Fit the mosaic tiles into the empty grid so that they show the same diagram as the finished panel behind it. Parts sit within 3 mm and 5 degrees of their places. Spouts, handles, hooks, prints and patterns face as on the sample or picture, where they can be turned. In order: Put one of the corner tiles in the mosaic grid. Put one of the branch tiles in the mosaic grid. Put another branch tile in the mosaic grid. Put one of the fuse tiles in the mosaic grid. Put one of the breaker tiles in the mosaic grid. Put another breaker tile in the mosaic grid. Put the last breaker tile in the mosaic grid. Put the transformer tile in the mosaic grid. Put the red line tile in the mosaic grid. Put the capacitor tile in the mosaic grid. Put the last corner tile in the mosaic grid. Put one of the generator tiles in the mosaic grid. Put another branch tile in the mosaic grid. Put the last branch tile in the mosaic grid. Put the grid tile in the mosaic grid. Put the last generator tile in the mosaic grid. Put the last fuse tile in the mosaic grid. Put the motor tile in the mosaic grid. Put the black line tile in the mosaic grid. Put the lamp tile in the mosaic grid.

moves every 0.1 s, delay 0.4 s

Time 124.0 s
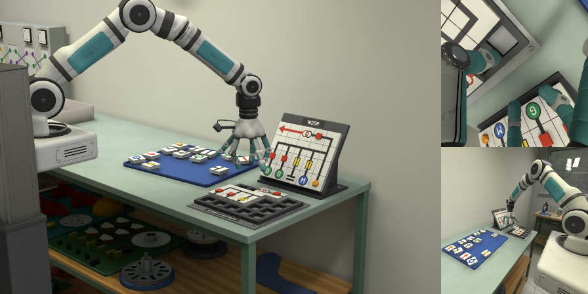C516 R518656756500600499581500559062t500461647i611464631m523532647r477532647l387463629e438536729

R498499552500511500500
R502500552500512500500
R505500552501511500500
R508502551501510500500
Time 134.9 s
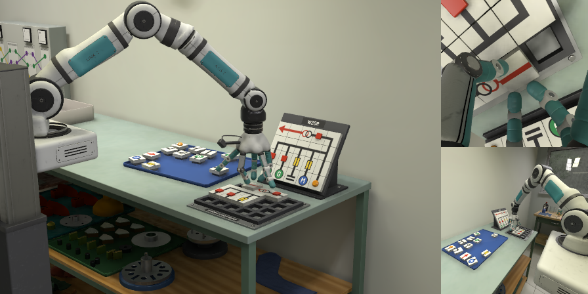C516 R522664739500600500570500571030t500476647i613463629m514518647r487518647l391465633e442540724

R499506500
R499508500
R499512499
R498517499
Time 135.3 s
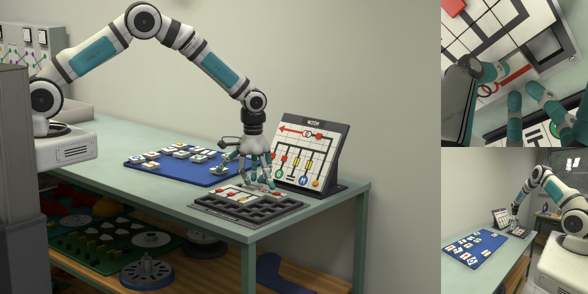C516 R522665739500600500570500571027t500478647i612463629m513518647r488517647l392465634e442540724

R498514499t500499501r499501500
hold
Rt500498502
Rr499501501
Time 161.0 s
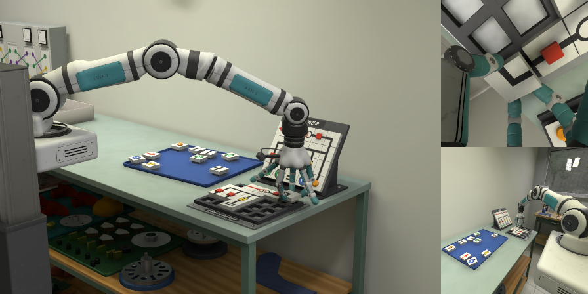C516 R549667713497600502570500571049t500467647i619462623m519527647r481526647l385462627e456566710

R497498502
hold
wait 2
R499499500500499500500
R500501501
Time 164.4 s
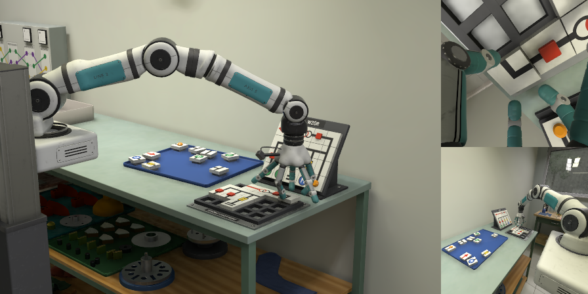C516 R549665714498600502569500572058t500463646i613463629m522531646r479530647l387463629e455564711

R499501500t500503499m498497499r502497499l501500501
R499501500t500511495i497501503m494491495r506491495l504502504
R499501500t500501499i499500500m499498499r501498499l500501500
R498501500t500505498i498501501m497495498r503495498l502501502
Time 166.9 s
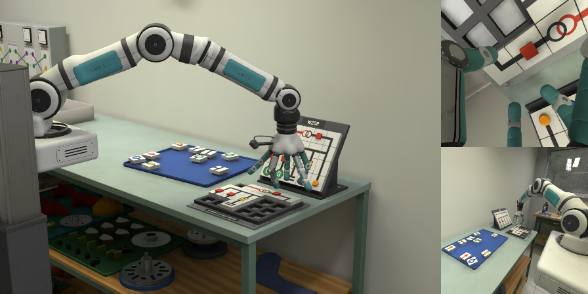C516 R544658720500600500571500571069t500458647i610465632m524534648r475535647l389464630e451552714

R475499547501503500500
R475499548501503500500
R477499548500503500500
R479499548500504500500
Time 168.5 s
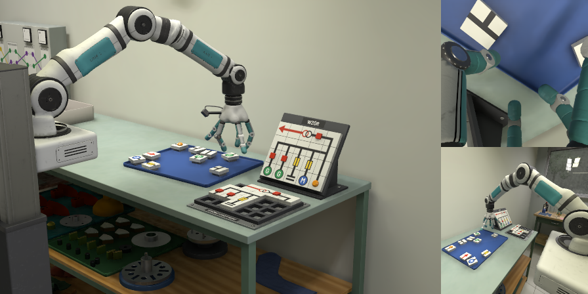C516 R508655805500600499583501555061t500462647i610465632m523532647r477531647l388464630e434546753

R500522522
R500517506
R500509499501500500500
hold
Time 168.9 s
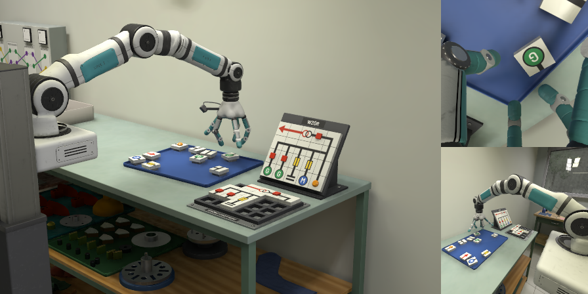C516 R507658828499600499585501552061t500462647i610465632m523532647r477531647l388464630e434562765

hold
hold
hold
R500499498
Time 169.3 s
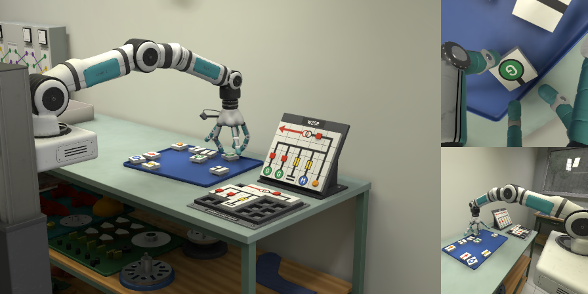C516 R507666834500600500586500551061t500462647i610465632m523532647r477531647l388464630e435571768

R501499497
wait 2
R499499498
hold
R500500498
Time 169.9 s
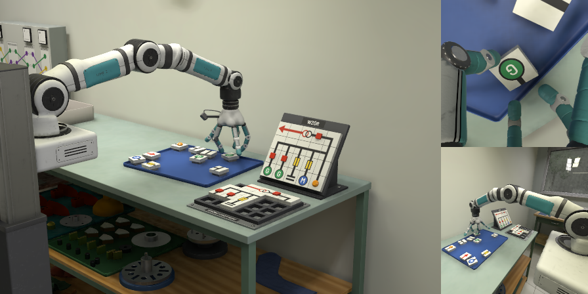C516 R507666833500600500586500551061t500462647i610465632m523532647r477531647l388464630e435571768

R500504499
R500509500
R499511500
R499510499500501500500
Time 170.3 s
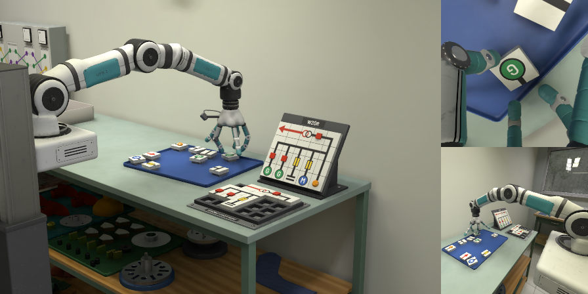C516 R507666833500600500586500551061t500462647i610465632m523532647r477531647l388464630e435571768

R499507498
R500504498500500500500
R500501499
hold
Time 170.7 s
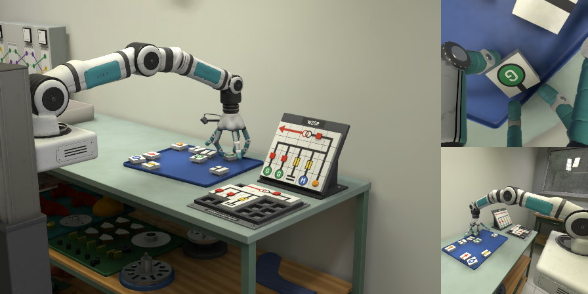C516 R507670834500600500586500551061t500462647i610465632m523532647r477531647l388464630e435574768

hold
hold
Rt500506500i506498494m496495500r503495500l495498494
hold
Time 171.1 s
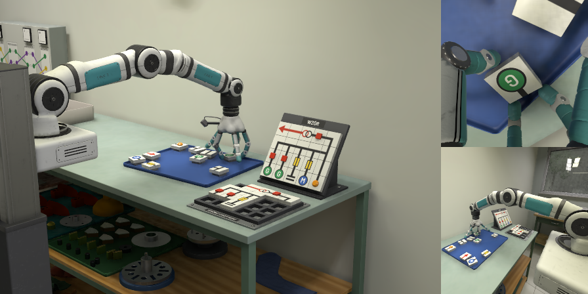C516 R507672833500600500586500551061t500462647i610465632m523532647r477531647l388464630e436576768

Rl494498494
Ri505498494r502498500
Rt500503499m499497499r503497499l495499495
Rt500504499m499495498r504495498l498500498
Rt500506499i504498495m498494498r504494498
Rt500507498r503494497
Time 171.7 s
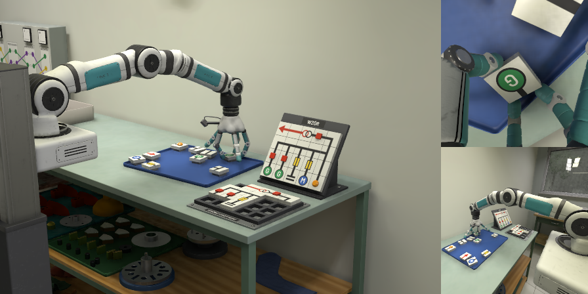C516 R507672833500600500586500551052t500466647i614463628m520528647r480528647l387463629e436576768

Rt500508497m497495498l501500501
Rt500509497
hold
hold
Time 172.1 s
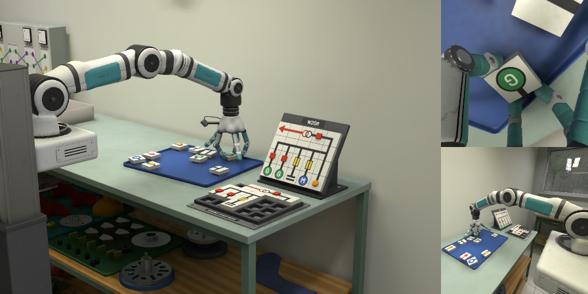C516 R507672833500600500586500551050t500466647i614463628m520526646r481527647l383462624e436576768

R499490498
R499480497
R499466491
R498459481500499500500
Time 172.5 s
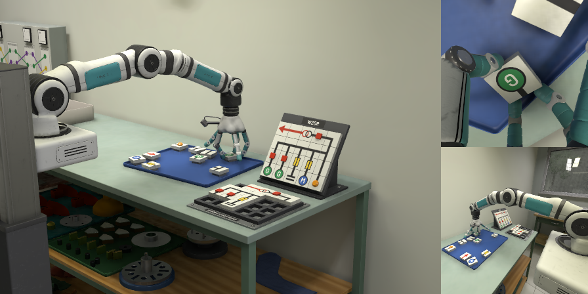C516 R507672833500600500586500551050t500467647i615462627m519526646r481527646l383462625e436576768

R497463466
R495475453500498500500
R494486446501497500500
R494494444501497499500
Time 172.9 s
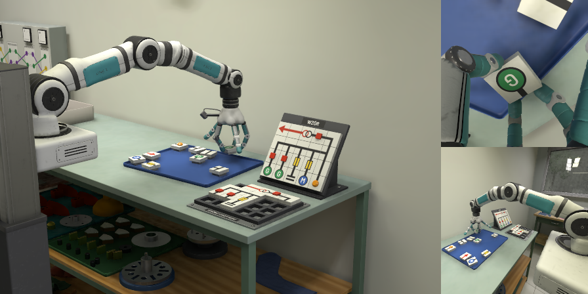C516 R507662831500600500586500551050t500467647i615462627m519526646r481527646l384462625e435569767

R494498443500496499500
R494499444500496500500
R494499444500496500500
R494499443500496500500
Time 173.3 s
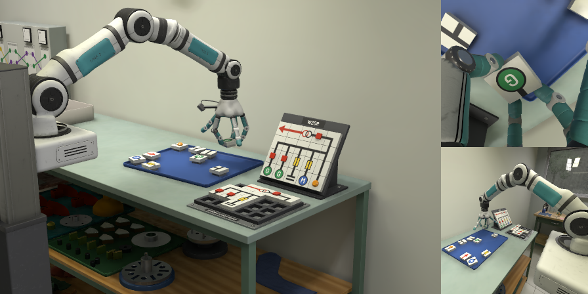C516 R505653811501600501584498554050t500467647i615462627m519526646r481527646l384462625e432547757

R494499443500496499500
R494499444500497499500
R494499444500497499500
R494499444500496500500
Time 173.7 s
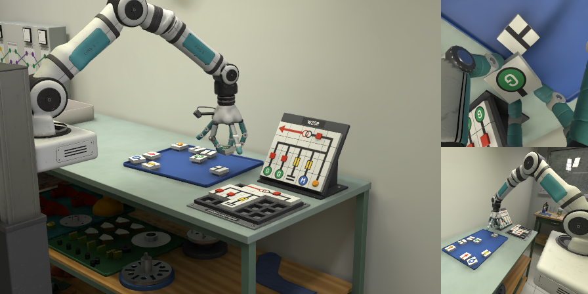C516 R503653787502600502580497559050t500467647i615462627m519526646r481527646l384462625e429534744

R494499444500496500500
R494499444500497499500
R493499444500497499500
R494500444500496499500
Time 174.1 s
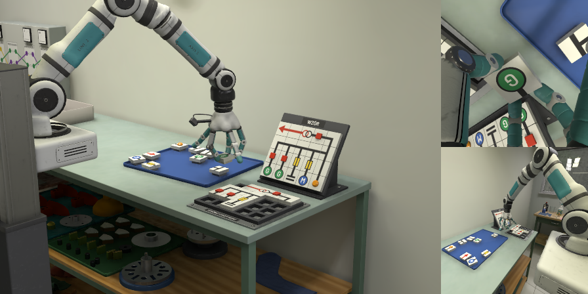C516 R501652762503600503577495564050t500467647i615462627m519526646r481527646l384462625e426525733

R494503445500496499500
R494508447
R494519454500498500500
R496529464
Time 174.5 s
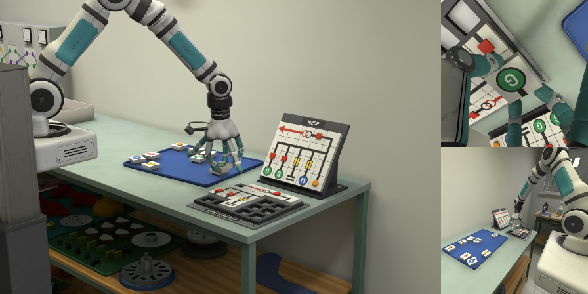C516 R498652738504600505573494568050t500467647i615462627m519526646r481527646l384462625e423520722

R497529480
R498521493
R499510499
R499502500
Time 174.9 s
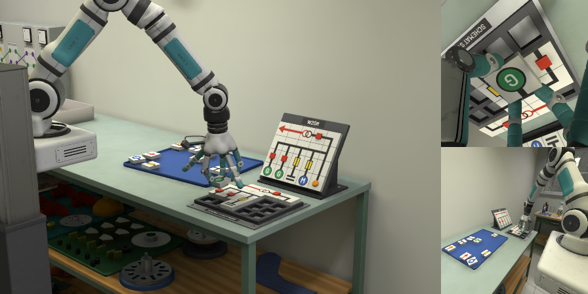C516 R496659717505600506570493571050t500467647i615462627m519526646r481527646l384462625e424520712

hold
hold
R499499500
hold
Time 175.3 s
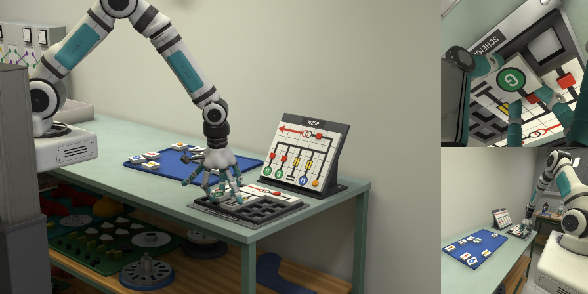C516 R496667713504600505570493571050t500467647i615462627m519526646r481527646l384462625e429525710

R499499501
hold
hold
R498499500
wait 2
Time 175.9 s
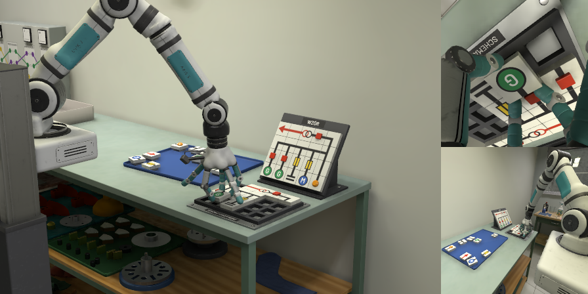C516 R496667714505600505570493571050t500467647i615462627m519526646r481527646l384462625e429525710

R499501499499500501500
R500502498498500502500
R500503498498501502500
R500503499
R499502500500500500500
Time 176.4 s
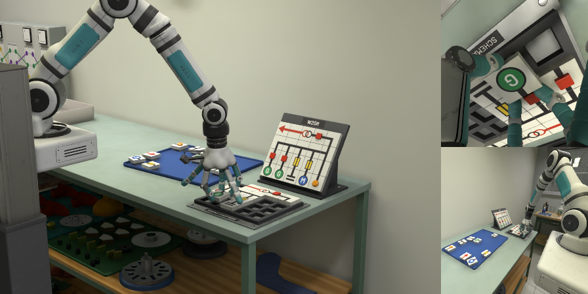C516 R496667714505600505570493571050t500467647i615462627m519526646r481527646l384462625e429524710

Rt500501500m500500501r499500501
Rt500501499m500501501
Rt500503498r498499502
Rt500503498i503499497
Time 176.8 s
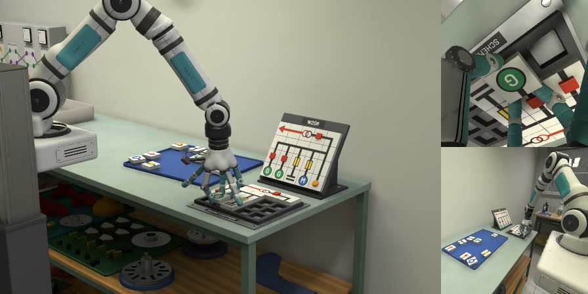C516 R496668713502600503571497570049t500467647i615462627m519526646r482527646l384462625e431526710

Rt500501500i501500499r499500500
Rt500500501i500500501r500501500
Rt500499501
Rt500499500m501501500r499502500
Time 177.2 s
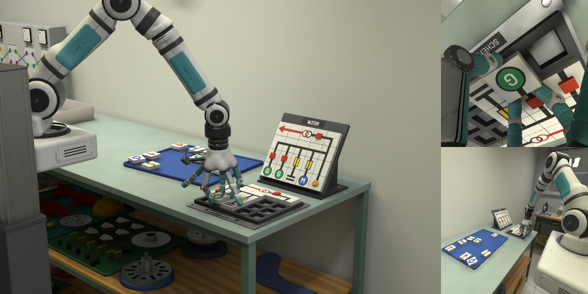C516 R496668713502600503571496570051t500465647i615462627m519527647r481527647l384462625e431526710

hold
Rt500497500m503503500r497504500
Rt500494499m505507500r494508500l501500501
Rt500496499i500501500m506508500r493509500l502501502
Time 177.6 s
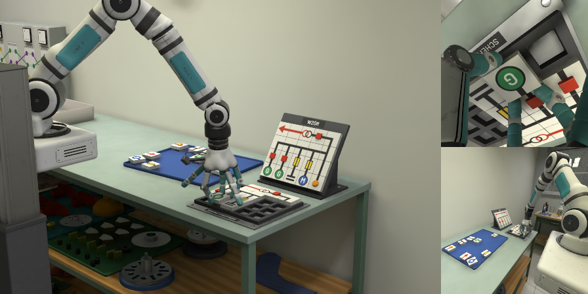C516 R496668713502600503571496570052t500464648i615462627m519527647r481527647l384462625e431526710

Ri499501501m506507500r494508500l503501503
Rm504505501r495506501
Ri502499498
Rt500501500r498502501
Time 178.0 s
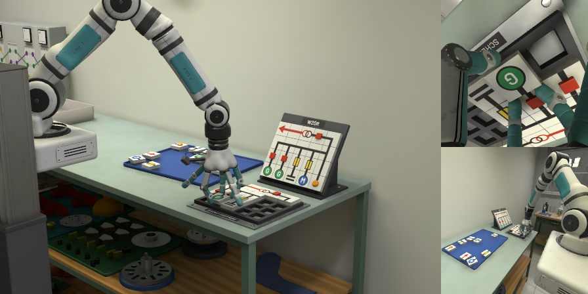C516 R496668713502600503571496570057t500461648i614463628m521529646r479529646l384462626e431526710

Ri502499498r499501501
Rr499500501
R499498500t500502500m500501501l501500501
R499490500t500505500m497496500r502497500
